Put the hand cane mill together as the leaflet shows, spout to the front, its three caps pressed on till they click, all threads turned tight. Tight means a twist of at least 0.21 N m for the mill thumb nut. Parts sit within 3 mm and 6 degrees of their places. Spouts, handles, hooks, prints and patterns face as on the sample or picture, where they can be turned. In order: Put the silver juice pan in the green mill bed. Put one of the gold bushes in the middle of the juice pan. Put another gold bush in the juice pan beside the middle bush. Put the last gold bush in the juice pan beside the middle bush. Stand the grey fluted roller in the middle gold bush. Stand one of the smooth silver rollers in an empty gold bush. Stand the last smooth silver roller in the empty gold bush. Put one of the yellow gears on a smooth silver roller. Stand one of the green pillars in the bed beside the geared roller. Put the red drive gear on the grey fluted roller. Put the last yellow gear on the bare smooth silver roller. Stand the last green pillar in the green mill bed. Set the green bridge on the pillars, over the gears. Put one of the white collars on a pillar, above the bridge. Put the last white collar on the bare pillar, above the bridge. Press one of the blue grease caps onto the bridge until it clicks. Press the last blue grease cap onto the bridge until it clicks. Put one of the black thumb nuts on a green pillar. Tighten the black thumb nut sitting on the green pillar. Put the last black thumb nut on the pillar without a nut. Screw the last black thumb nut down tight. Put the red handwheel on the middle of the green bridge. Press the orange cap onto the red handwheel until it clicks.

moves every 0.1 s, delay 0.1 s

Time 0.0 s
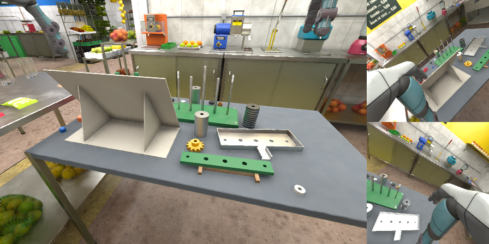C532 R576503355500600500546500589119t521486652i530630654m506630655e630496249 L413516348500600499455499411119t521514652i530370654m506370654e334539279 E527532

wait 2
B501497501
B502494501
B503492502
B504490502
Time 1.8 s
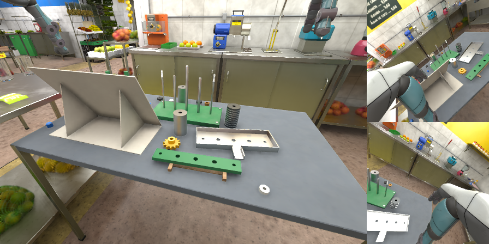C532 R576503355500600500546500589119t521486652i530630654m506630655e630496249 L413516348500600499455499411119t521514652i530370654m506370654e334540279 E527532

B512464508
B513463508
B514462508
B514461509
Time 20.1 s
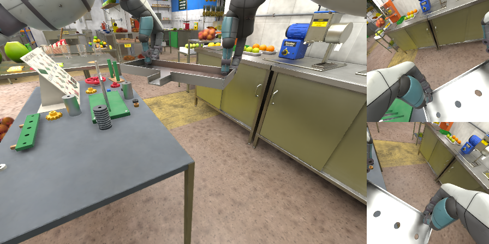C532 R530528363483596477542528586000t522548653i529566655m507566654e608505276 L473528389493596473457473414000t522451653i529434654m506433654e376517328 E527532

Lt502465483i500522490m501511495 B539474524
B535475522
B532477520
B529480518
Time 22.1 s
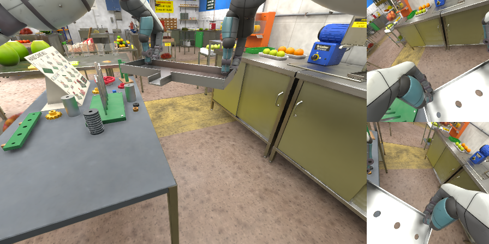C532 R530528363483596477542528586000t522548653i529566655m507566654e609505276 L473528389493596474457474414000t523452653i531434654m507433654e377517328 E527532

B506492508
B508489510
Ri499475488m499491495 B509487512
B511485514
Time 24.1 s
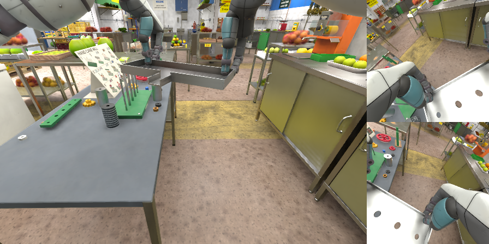C532 R530528363482596478542528587000t522549653i529566655m505567654e609505276 L473529389493596474457474414000t523452653i531434654m507433654e376517328 E527532

B530461538
B531461539
B531461539
R500499500499499500500 B531461539
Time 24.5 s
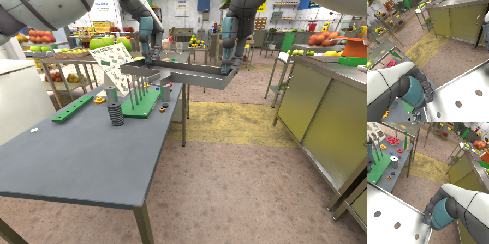C532 R530529363482596478542528587000t522549653i529566655m505567654e609505276 L473529389493596474457474414000t523452653i531434654m507433654e376517328 E527532

R500499500 B530461539
R500499500499500500500 B530461539
B530461538
B530462538
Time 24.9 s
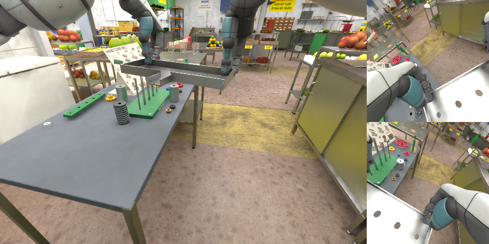C532 R530529363483596477542528586000t522549653i529566655m505567654e608505276 L473529389493596474457474413000t523452653i531434654m507433654e376517328 E527532

B529463537
B528463536
B528464535
B527465535
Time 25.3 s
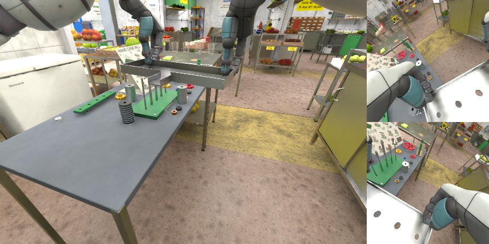C532 R530529363483596477542528586000t522549653i529566655m505567654e608505276 L473529389493596474457474414000t523452653i531434654m507433654e376517328 E527532

B526467534
B525468532
B524469530
B522470529
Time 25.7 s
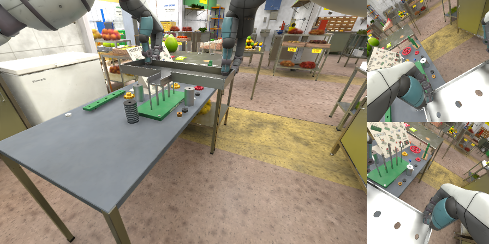C532 R530529363483596477542528586000t522549653i529566655m505567654e608505276 L473529389493596474457474414000t523452653i531434654m507433654e376517328 E527532

B521472527
B520474525
B518476524
B517478522
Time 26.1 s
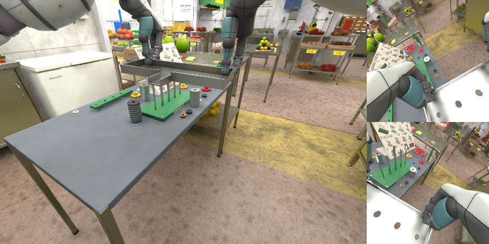C532 R530529363483596477542528586000t522549653i529566655m505567654e608505276 L473529389493596474457474414000t523452653i531434654m507433654e376517328 E527532

B515480520
R500498499 B514482518
B512484516
B510486514
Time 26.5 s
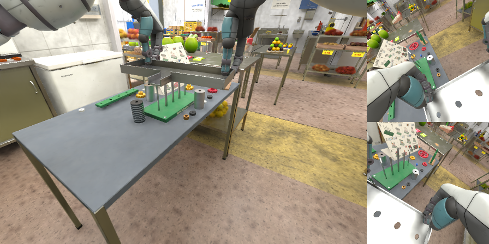C532 R530528363483596477542528586000t522549653i529566655m505567654e608505276 L473529389493596474457474414000t523452653i531434654m507433654e376517328 E527532

B508488511
Rt504538481 B507491509
B505493507
B504495504
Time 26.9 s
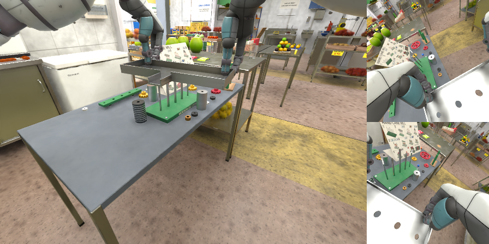C532 R530529363483596477542528586000t521549653i529566655m505567654e608505276 L473529389493596474457474414000t523452653i531434654m507433654e376517328 E527532

B502498502
B502499501
L499498500499500500500 B505497502
B510494504
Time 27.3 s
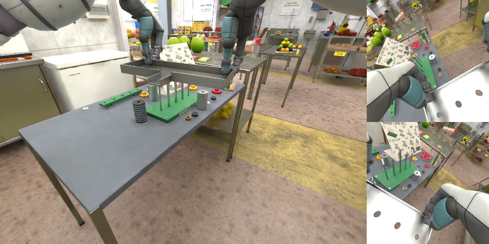C532 R530528363483596477542528586000t521549653i529566655m505567654e609505276 L473528389493596474457474414000t523452653i531434654m507433654e377517328 E527532

B515491507
L502500501 B519488509
B524486511
B529483512
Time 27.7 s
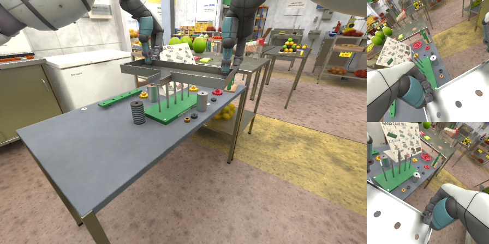C532 R530528363483596477542528586000t521549653i529566655m505567654e609505276 L473529389493596474457473414000t523452653i531434654m507433654e376517328 E527532

B533481514
B536479516
B540476518
B544474519
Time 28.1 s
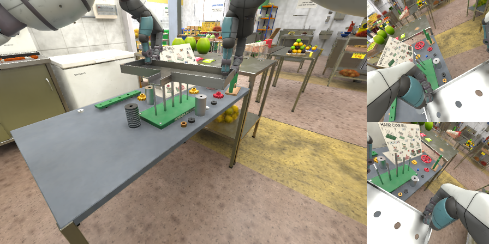C532 R530528363483596477542528586000t521549653i529566655m505567654e609505276 L473529389493596474457473414000t523452653i531434654m507433654e377517328 E527532

B548473521
B551471522
B554469523
B556468524
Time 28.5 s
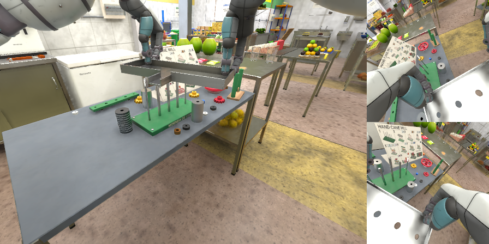C532 R530528363483596477542528586000t521549653i529566655m505567654e609505276 L473529389493596474457473414000t523452653i531434654m507433654e376517328 E527532

B558467526
B560466527
B562465527
B563464527
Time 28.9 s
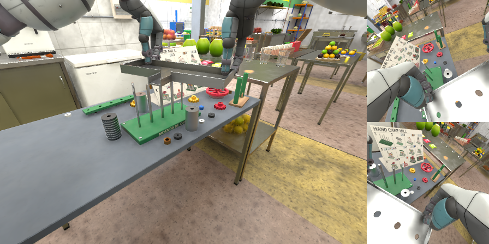C532 R530528363483596477542528586000t521549653i529566655m505567654e609505276 L473528389493596474457473414000t523452653i531434654m507433654e376517328 E527532

B564463528
B565463528
B565463528
B564463528
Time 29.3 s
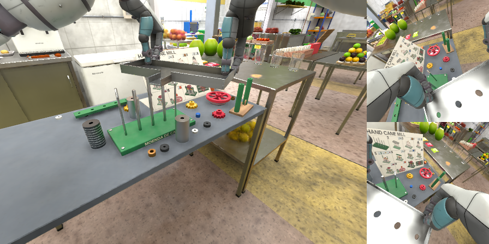C532 R530528363483596477542528586000t521549653i529566655m505567654e608505276 L473528389493596474457473414000t523452653i531434654m507433654e376517328 E527532

B564464528
B563465527
B562465526
B560466526
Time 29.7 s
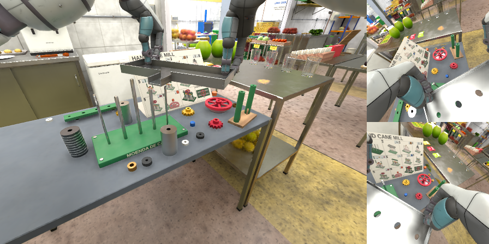C532 R530529363483596477542528586000t521549653i529566655m505567654e608505276 L473529389493596474457473414000t523452653i531434654m507433654e376517328 E527532

B558467526
B555468524
B553469523
B550471522
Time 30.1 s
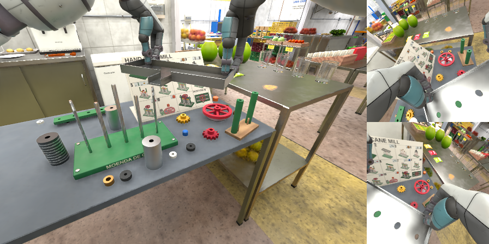C532 R530529363483596477542528586000t521549653i529566655m505567654e608505276 L473529389493596474457473414000t523452653i531434654m507433654e376517328 E527532

B547473521
B543475519
B540477517
B536479515
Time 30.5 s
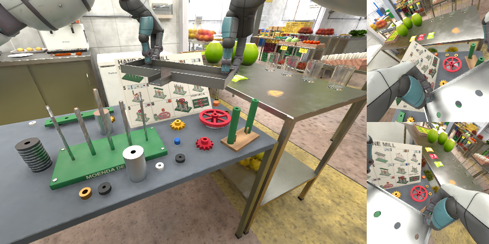C532 R530529363483596477542528586000t521549653i529566655m505567654e608505276 L473529389493596474457473414000t523452653i531434654m507433654e376517328 E527532

B532481514
B527484512
B523487510
Lt501464482i497522489m500510495 B518489508
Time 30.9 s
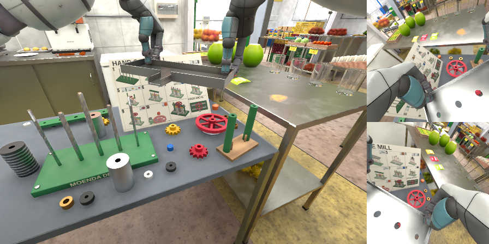C532 R530529363483596477542528586000t521549653i529566655m505567654e608505276 L473529389493596474457473414000t523452653i531434654m507433654e376517328 E527532

B513492506
B509495504
B505497502
B502498503
